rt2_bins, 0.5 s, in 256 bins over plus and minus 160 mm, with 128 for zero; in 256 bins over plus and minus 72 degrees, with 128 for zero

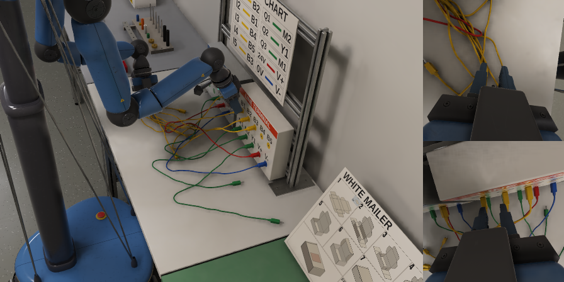R 545 -162 185, 43 -2 -90, -5 -100 0, 26. L 309 88 56, -1 -55 -84, -100 3 0, 26. Base. Camera -98 -1372 1182, 32 69 -65, 92 -38 5

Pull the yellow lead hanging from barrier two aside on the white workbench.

0 111 25 121 128 128 107 185 147 54 150 157 128 129 183 128 128 128
